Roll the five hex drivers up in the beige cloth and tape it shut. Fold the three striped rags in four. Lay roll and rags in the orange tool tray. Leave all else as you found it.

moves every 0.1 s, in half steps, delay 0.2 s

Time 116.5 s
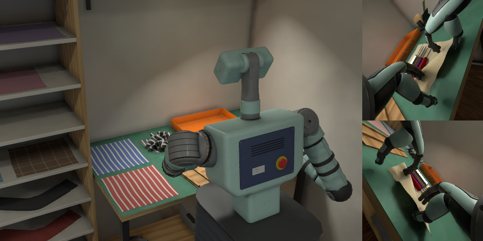C526 R592749652481596518431474567025t513519604i518557605m503558605e656728570 L567747639500600503507503400056t513495605i518427605m503426606e499717590

Rt500504500i500495500m500495500
Rt500504500i500495500m500495500
Rt500504500i500495500m500495500
Rt500504500i500495500m500495500
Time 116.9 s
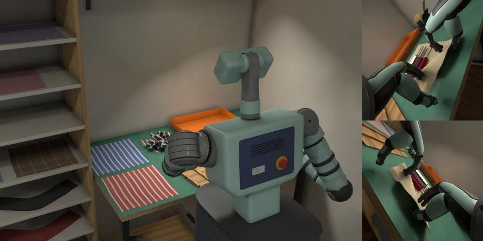C526 R592749652481596518431474567017t513523604i518552605m503552605e657728570 L567747639500600503507503400056t513495605i518427605m503426606e499717590

Rt500504500i500495500m500495500
Rt500504500i500495500m500495500
Rt500504500i500494500m500495500
Rt500504500i500494499m500495500
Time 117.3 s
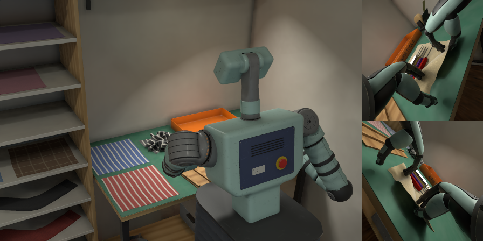C526 R592749652481596518431474567005t513528604i518546606m503545605e657728570 L567747639500600503507503400056t513495605i518427605m503426606e499717590

Rt500505500i500494498m500495500
Rt500505500m500496500
Rt500506500
Ri499498499
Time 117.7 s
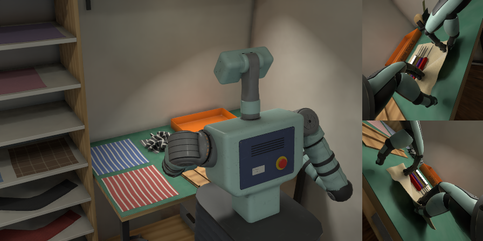C526 R592749652481596518431474567000t513531605i518541605m503540606e657728570 L567747639500600503507503400056t513495605i518427605m503426606e499717590

Rt501514495i498492497m501495497
Rt502524489i497485493m501492495
Rt504530485i497480490m501489494
hold
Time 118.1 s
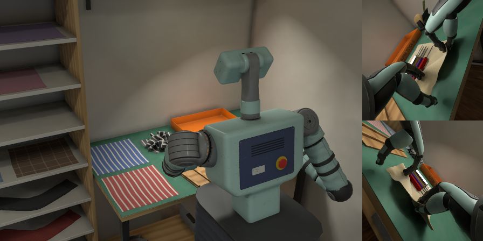C526 R592749652481596518431474567000t513532605i518542605m504539606e657728570 L567747639500600503507503400056t513495605i518427605m503426606e499717590

hold
R500494500497498498500 L500492497
R499492502495496494500 L498486499
R496488502493496493500 L498478499497500500500
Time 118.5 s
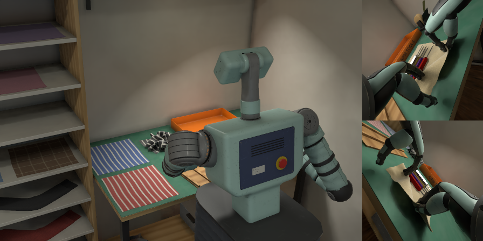C526 R592749652481597518430474567000t513532605i518540605m504538606e657728571 L567747639500600503507503400056t513495605i518427605m503426606e499717590

R495482504490494490500 L498470499e498480516
R495480507489492487500 L498464499e494468525
R494480508488492486500e511498571 L497462500497500500500e498476520
R494478508488494486500 L497464500e502484514
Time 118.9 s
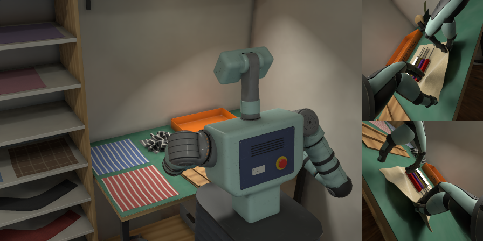C526 R591747653486598512427482566000t513532605i518540605m504538606e659728579 L567743639500600501507501400056t513495605i518427605m503426605e499716592

R493476510491496489500 L499464502e500478517
R492476511493496490500 L498468503500498500500e498472520
R491476513494498491500 L498470506e497474518
R488476516493498493500 L497472508500498500500e501480513
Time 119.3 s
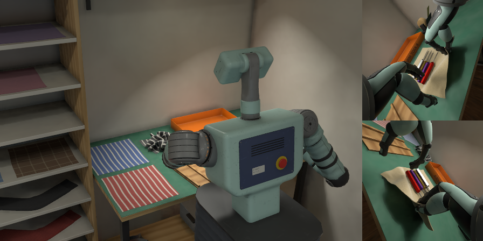C526 R590742655496600503423496563000t513532605i518540605m504538606e662726598 L566735640500600500507500400056t513495605i518427605m503426605e498709597

R488476516493498493500 L497474508e503484510
R490476515495498494500 L497474508500498500500e502482511
R491478513496498495500 L498476506500498500500e500476514
R493482510496500495500 L499482504500498500500e497476515
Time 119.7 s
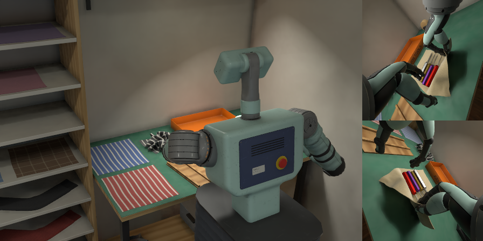C526 R588738659503600497422504562000t513532605i518540605m504538606e662722611 L566730642500600500509500400056t513495605i518427605m503426605e498705599

R495488504 L499488502e496478512
R497492500 L498492499
hold
hold
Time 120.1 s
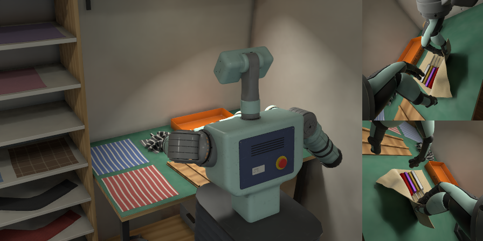C526 R587735661505600495422507562000t513532605i518540605m504538606e662720617 L566727643500600500510500401056t513495605i518427605m503426605e498701602

hold
hold
Lt501493500i500496501m500491500
Lt502481500i500490499m500486499
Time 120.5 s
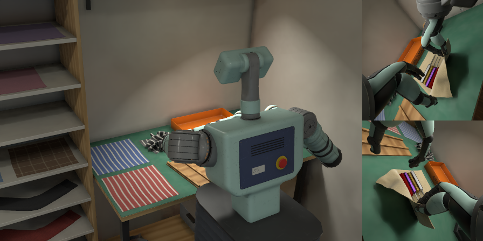C526 R587735661505600495422507562000t513532605i518540605m504538606e662720617 L566726643500600500510500401056t513495605i518427605m503426605e498701602

Li501486498m500486499
Li502486497m500486498
Li502486496m500486497
Li501487495m500486496
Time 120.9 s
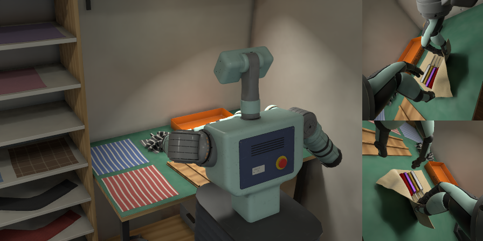C526 R587735661505600495422507562000t513532605i518540605m504538606e662720617 L566727643500600500510500401053t515479605i518415604m503412605e498701602

Li501487494m500486495
Li501490494m500489495
Li501492495m500491497
Li501493495m500494498
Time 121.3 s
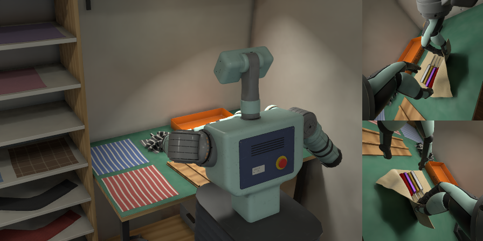C526 R587735661505600495422507562000t513532605i518540605m504538606e662720617 L566727643500600500510500401068t515477605i520398598m503394600e498701602

Li500493494m500495498
Lm500495498
L501498498i500496496m500495497
L504502498503498500500i501495496m500496498
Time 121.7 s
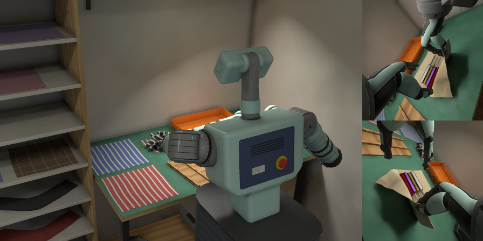C526 R587735661505600495422507562000t513532605i518540605m504538606e662720617 L566727643500600500510500401075t515476605i521390592m503387597e498701602

L507506497504494501500
L513514495509492501500e510492507
L519522494513492502500t500499500i500499499e512482511
L521526495514490500500t500499499e518480513
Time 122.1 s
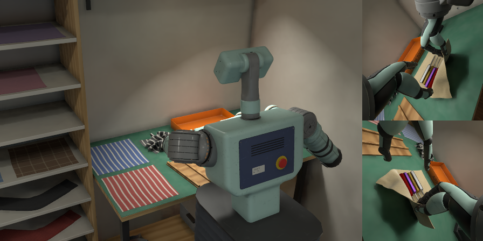C526 R587735661505600495422507562000t513532605i518540605m504538606e662720617 L567728643499600502513502401080t515476605i521386589m503381594e499700602

L523526495514488500500e525480513
L522528493515488503500e532480510
L521528495515488503500t500499500e536482508
L518526496510490503500e530494502
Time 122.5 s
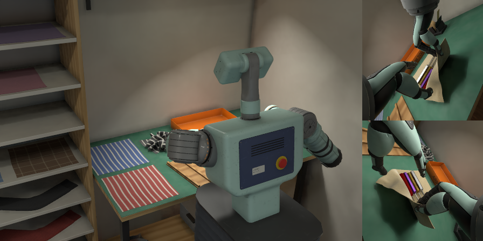C526 R587735661505600495422507562000t513532605i518540605m504538606e662720617 L572735643497599513521513403079t515475604i521387590m503381594e505696605

L512526496506494502500
L506524499504496501500
L501524498e504520491
L498522499
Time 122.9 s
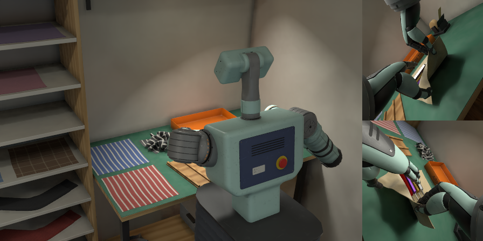C526 R587735661505600495422507562000t513532605i518540605m504538606e661720617 L575741643494598520527521406078t515475604i521387590m503381594e510697604

L498520499
L500516497
L500508497
L500502497
